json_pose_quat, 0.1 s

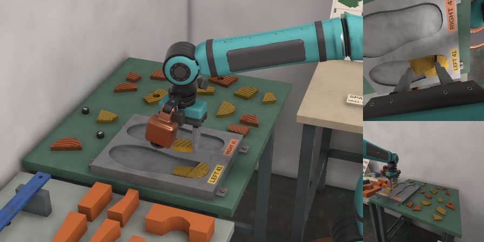R 505 172 85, 0 -1 -100, -100 -8 0, 56. Camera -87 1304 930, 40 -76 -52, -89 -46 -1
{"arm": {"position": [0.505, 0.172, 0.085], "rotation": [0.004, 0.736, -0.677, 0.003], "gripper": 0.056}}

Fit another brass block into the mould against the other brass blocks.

{"arm": {"position": [0.500, 0.188, 0.064], "rotation": [0.001, 0.736, -0.677, 0.000], "gripper": 0.046}}
